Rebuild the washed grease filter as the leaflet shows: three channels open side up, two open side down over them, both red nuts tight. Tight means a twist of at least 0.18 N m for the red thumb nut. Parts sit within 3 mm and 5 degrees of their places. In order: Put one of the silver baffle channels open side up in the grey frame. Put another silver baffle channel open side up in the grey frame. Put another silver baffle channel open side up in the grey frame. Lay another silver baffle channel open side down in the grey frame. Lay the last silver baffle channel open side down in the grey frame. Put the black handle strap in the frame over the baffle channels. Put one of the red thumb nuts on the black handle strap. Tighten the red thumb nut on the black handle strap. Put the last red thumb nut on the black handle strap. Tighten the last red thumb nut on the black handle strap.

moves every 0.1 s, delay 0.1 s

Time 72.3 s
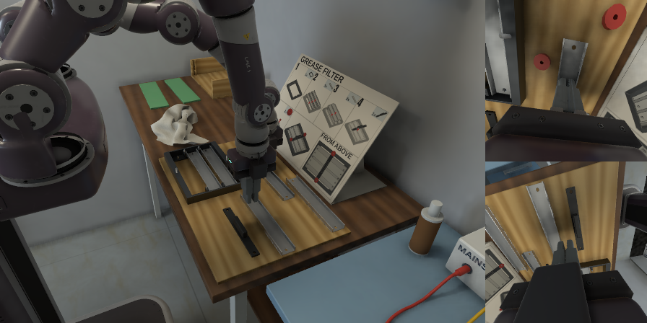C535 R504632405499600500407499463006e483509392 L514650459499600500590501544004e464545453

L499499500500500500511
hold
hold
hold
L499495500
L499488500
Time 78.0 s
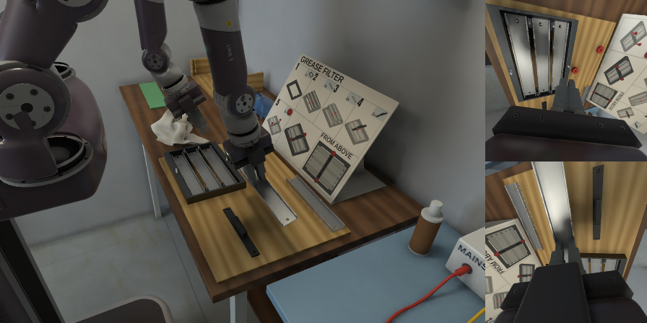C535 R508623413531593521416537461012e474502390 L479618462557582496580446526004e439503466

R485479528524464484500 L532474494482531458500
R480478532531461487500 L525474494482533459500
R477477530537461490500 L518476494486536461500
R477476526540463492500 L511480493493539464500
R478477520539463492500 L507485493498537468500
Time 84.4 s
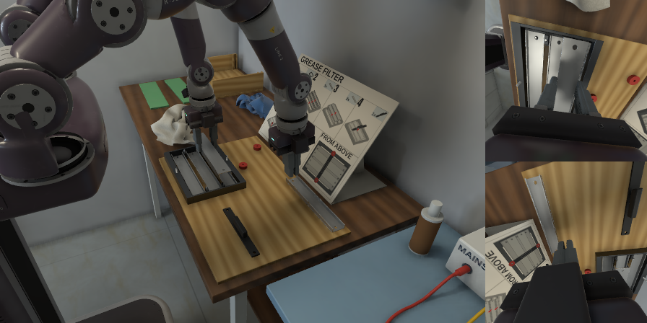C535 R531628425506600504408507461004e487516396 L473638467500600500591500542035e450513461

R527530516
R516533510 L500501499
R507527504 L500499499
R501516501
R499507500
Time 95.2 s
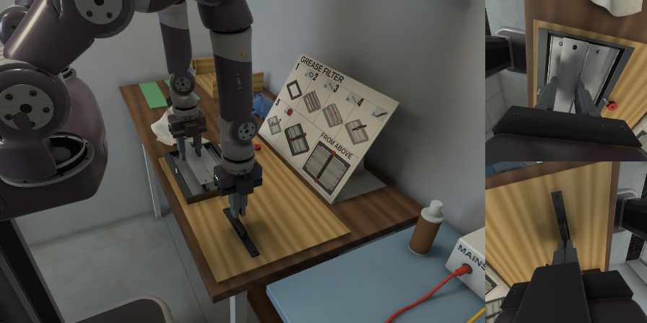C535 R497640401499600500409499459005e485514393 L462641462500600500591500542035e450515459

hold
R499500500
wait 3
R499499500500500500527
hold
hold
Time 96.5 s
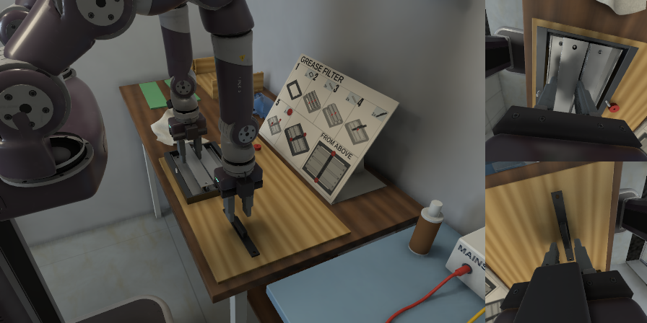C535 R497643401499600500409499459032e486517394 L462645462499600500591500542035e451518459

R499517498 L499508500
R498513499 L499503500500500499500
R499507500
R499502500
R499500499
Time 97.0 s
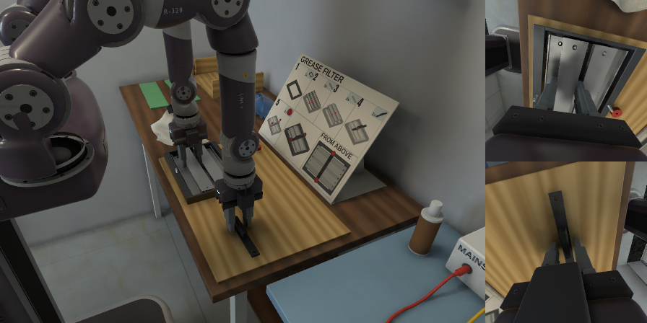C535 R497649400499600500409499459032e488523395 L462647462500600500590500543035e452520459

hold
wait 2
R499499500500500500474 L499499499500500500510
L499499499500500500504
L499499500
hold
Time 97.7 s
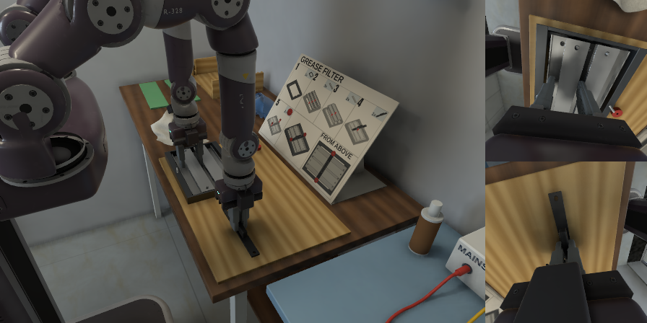C535 R497649400499600500409499459011e488523394 L462647462500600500590500543039e452520459

R499495500 L499495500
R499488500 L499488500
R499474501500498499500 L499477500500497500500e489481499
R498459503500494499500 L499464502500491500500
R493460511500484500500 L500464507500479500500
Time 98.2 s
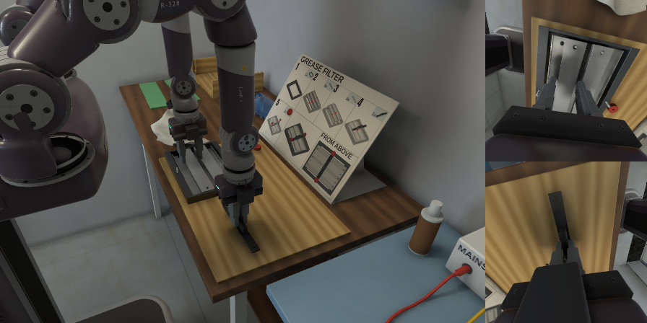C535 R497644401500600500409500458011e486518394 L462642462500600500590500544039e449515459

R487474523500468501500 L502477514500464500500
R482488535499456501500 L505489519499453500500
R478496543500450501500 L506494521499448500500
R474499550500450501500 L505495523500446500500
R471499555501454500500 L505494525500446500500
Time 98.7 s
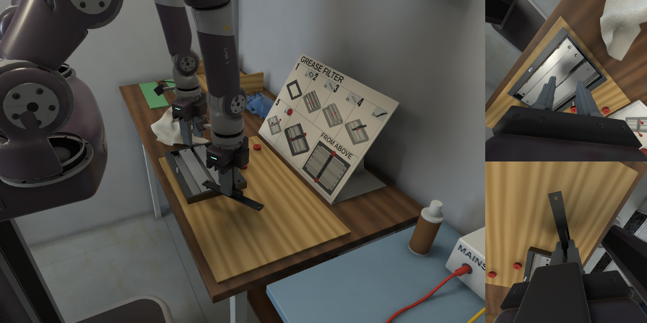C535 R490632414500600499449499414011e475507401 L464631469500600500542500591039e444507463

R469499557501459500500 L506493531500445500500
R469499558501463501500 L509491539500445500500
R470500557501467501500 L512490548500446500500
R472501554501471501500 L514489554500448500500
R478505542501478501500 L514489554500453500500
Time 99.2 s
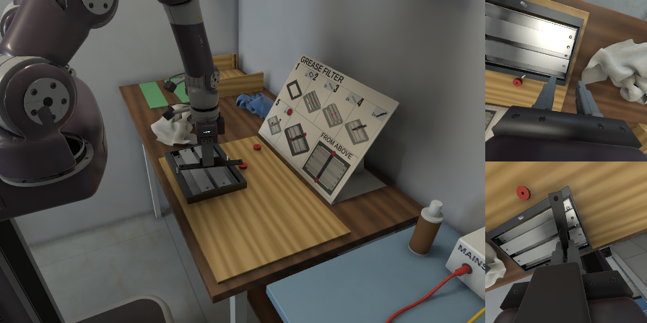C535 R475632444500600499520499402011e460511418 L469627488500600500445500583039e441507474

R486510524501488500500 L512489549501461500500
R493510510501495500500 L509491537501471500500
L506493524501481500500
L504496512501489500500
L502497504
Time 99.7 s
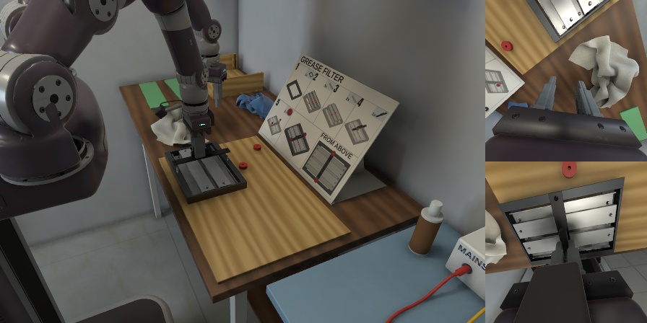C535 R469636456500600499541500409011e455517425 L475623511500600499406500533039e440511485

hold
L499499499
hold
hold
hold
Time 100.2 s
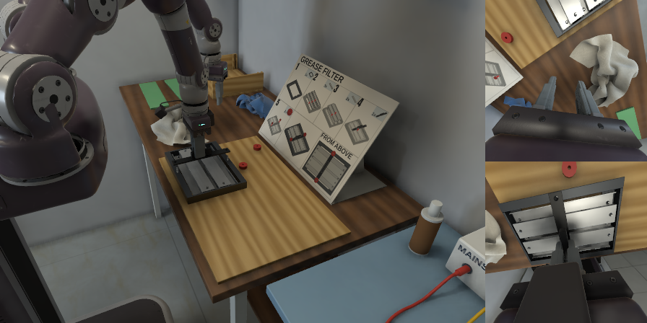C535 R469636456500600500541500409011e455517425 L475622513500600500404500529039e440511486

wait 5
R500499498 L500499498
hold
R500499498 L500499498
hold
hold
R501506499
R502512500
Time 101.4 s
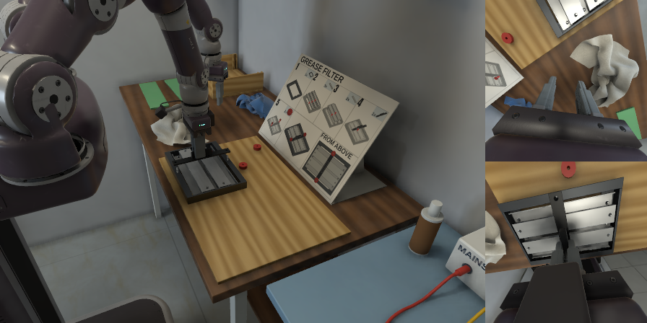C535 R469636456500600500541500409011e455517425 L475622513500600500404500529039e440511485

R501513500
R500511499
R499509498
R499508499
hold
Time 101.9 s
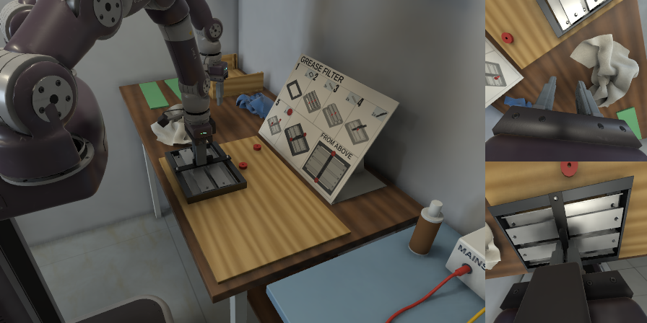C535 R469643456500600500541500409011e456524427 L475622513500600500404500529039e440511485

R500501499
hold
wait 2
R499500499500500500533 L500498498500500500505
hold
L499499499
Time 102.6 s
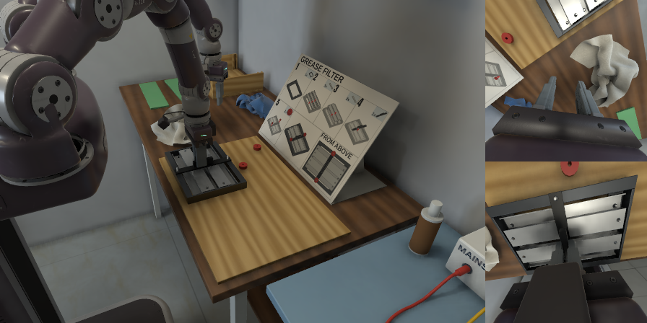C535 R469643456500600500541500409011e456524427 L475622512500600500404500529039e440511485

R500499499
hold
hold
hold
hold
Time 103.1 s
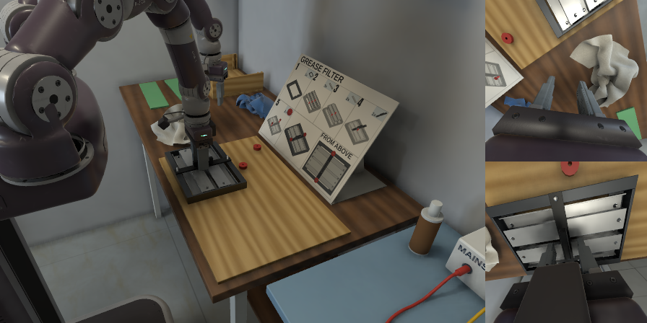C535 R469644456500600499541500409044e456524427 L475622512500600500404500529044e440511485

R499495498 L503499497500501500500
R500487498 L508501493500502500500
R501478492 L517504487500505500500
R502471480 L528507479500508500500
R504475462500497500500 L538509473501510499500
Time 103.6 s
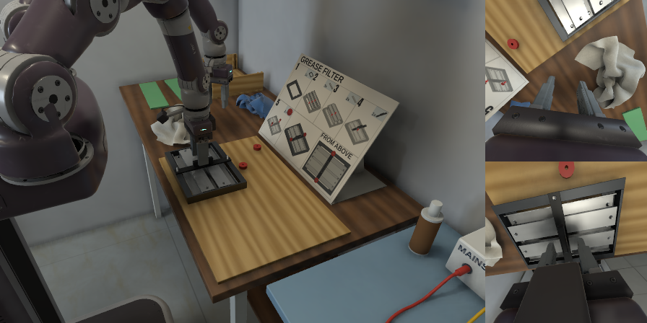C535 R470637454500600500541500409044e456519425 L481624509499600499406500534044e442513484

R506487445500489500500 L544511469501511499500
R506496441500480500500 L547512467500512500500
R505500447499473500500 L548512466500512499500
R504500460499473500500 L542517471500510499500
R502500474499480500500 L530526479500507499500
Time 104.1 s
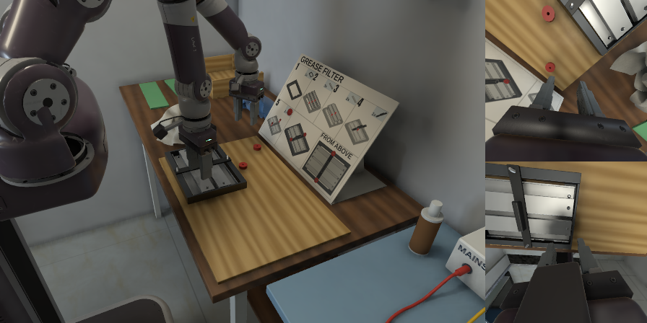C535 R473632428500600501567501426044e462508413 L505631493499600500415499553044e455526474

R500500486499489500500 L517529488500504499500
L507523495
R499499498 L501513499
hold
hold
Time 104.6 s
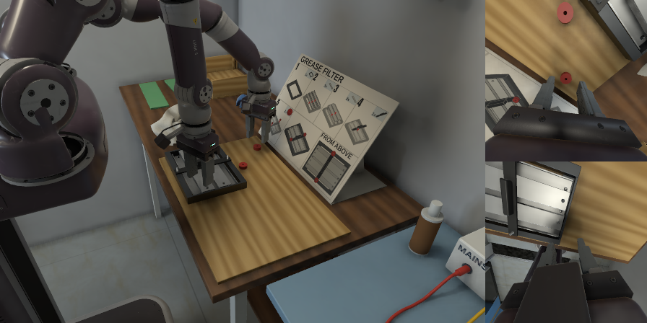C535 R473632423500600500577500436044e464507410 L511642488499600500418499557044e460541470

L499499499
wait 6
L499499500
hold
hold
hold
L499504500500501500500
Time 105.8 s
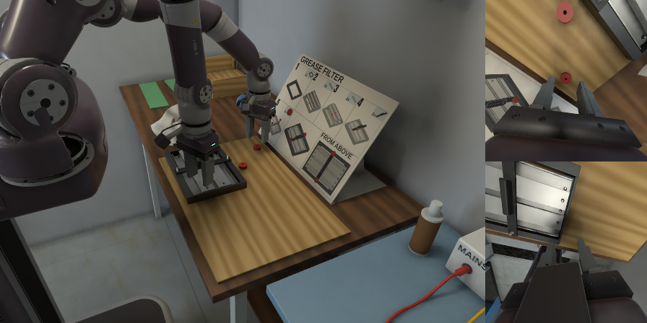C535 R473632423500600500577500436044e464507410 L511642489500600500418500557044e460541470

L499509500
L499513500
L499515500
L499514499
L499510499
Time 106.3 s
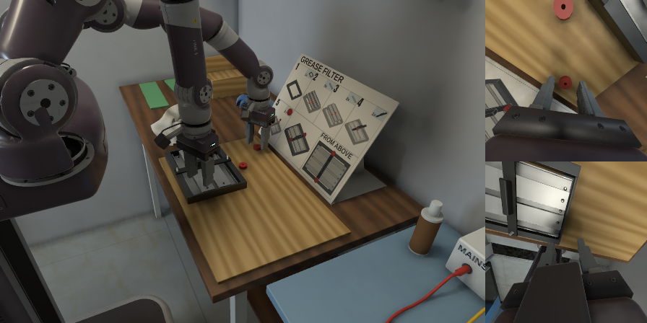C535 R473632423500600500577500436044e464507410 L511648489499600500418499558044e460546471

L500504499500500499500
hold
hold
hold
hold
R500499500500500500460 L499499500500500500471
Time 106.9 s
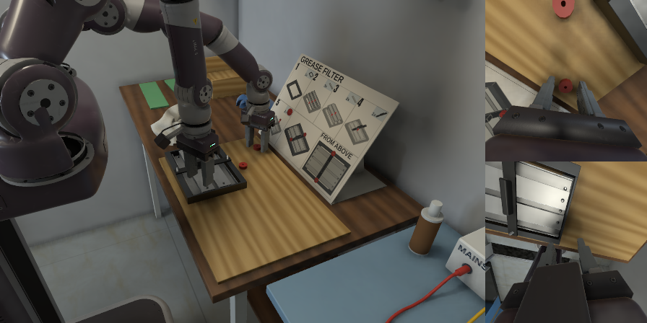C535 R473632423500600500577500436044e464507410 L511650489500600500418500558044e460549471

R500499500500500500460
R499500499500500500474
hold
R499499499
hold
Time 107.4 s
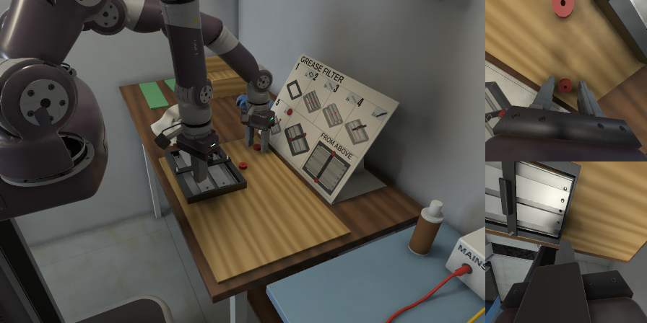C535 R473632423499600500577500436000e464507410 L511651489500600500418500558032e460549471

hold
hold
R496499501500499500500 L499494499
R491499502500497500500 L499487499
R484502505500494500500 L499474499
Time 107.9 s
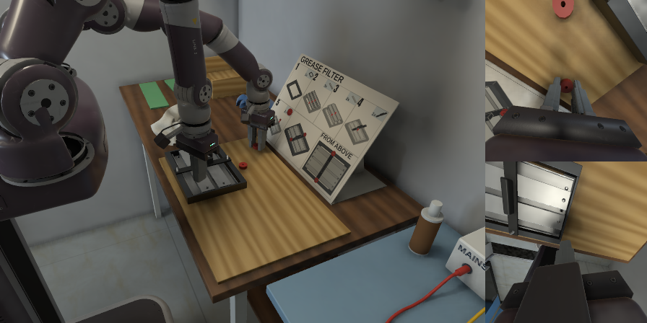C535 R473632424499600500577500437000e464507410 L511649489500600500418500558024e460548471

R476508507501491500500 L497458498
R477512507501492500500 L489457489500492500500
R487513503500495500500 L476471475500480501500
R496509501 L469486467499467501500
R500504500 L471494469499455501500
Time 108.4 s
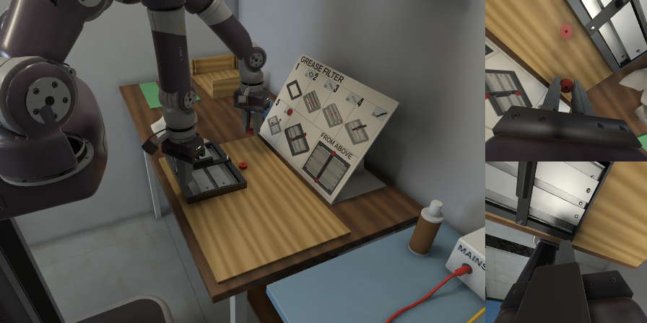C535 R464638426499600499584500446000e459511416 L503633481501600501406501533024e456525466

L477498475499448501500
L481499480499445501500
L483500483499445500500
L485499486500445500500
L487499487500446500500
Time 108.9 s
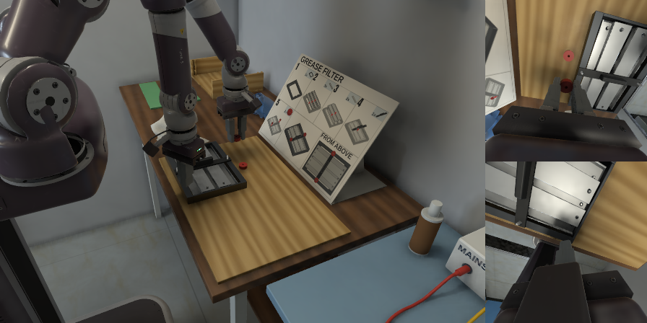C535 R464638427499600500584500446000e459512416 L494632471500600500415500447024e454519461

L488499487499447500500
L490501489499451500500
L492504492500459500500
L494509494500471500500
L496514496500484500500
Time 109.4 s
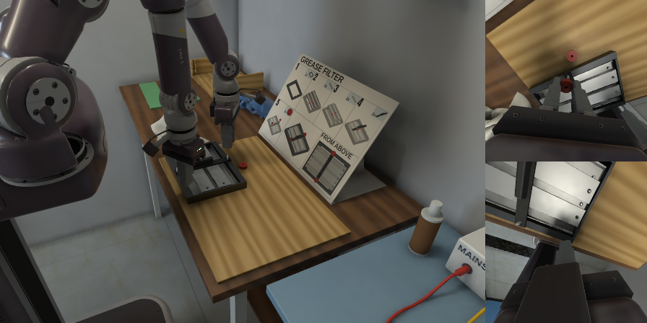C535 R464638426499600500584500446000e459512416 L489634466500600500485500401024e453516458

L498512498500493500500
L499506499
hold
hold
hold
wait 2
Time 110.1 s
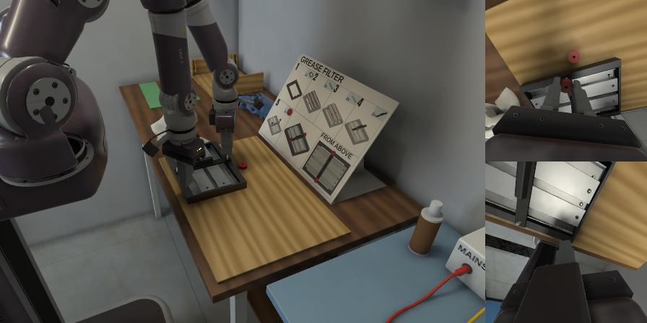C535 R464638427499600500584500446000e459512416 L488638465500600500495500400024e454520458

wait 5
R499499500
hold
hold
hold
R499505500 L499504499
R499510500 L499510498500499500500
R500514500 L499512499
R500516500 L499510499
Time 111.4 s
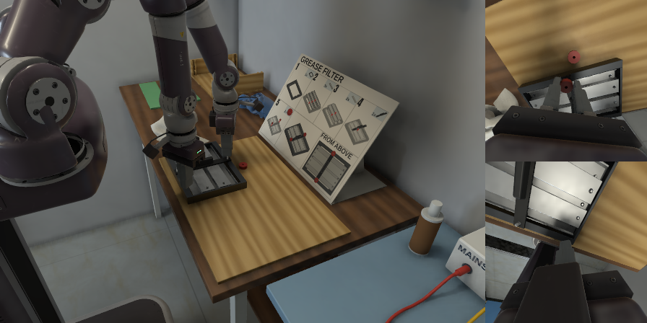C535 R464641427499600500584500446000e459515418 L488641465499600500496500400024e455523458

R499513499
R499508499
hold
hold
hold
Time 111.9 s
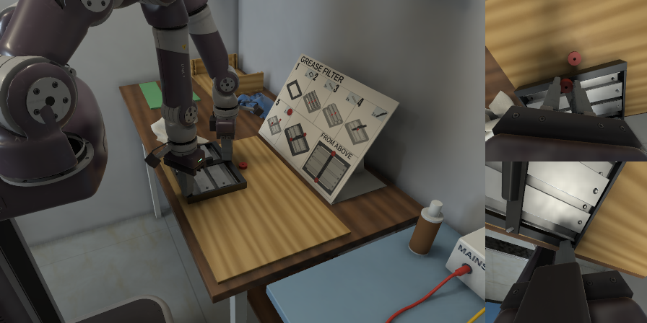C535 R464646427500600500584500446000e460519418 L488643465500600500496500400024e456524458

hold
hold
L499500499500525500500
L499500499501550500500
L499500499501559500500
L499499499500560500500
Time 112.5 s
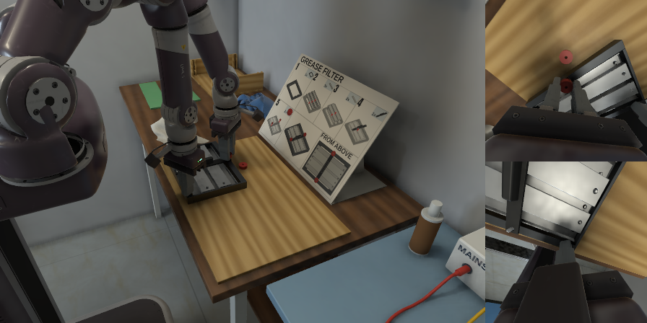C535 R464646427500600500584500446000e460519418 L488643465500600500452500412024e456524458

L499499499500561500500
L499499499500561500500
L499499499500560500500
L499499499500560500500
L499499499500560500500
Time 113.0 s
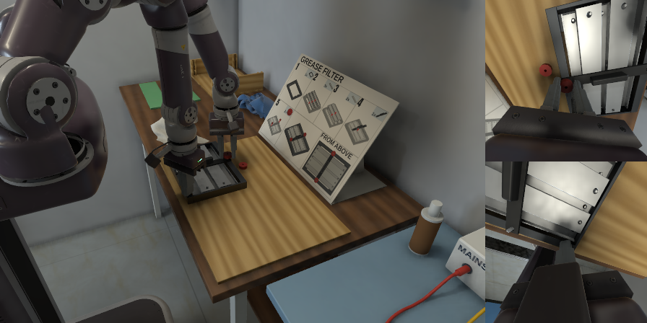C535 R464646427499600500584500446000e459519418 L488643465500600500400500505024e456524458

L499499499501560500500
L499499499501560500500
L498499499500560500500
L498499499500560500500
L498499499501560500500
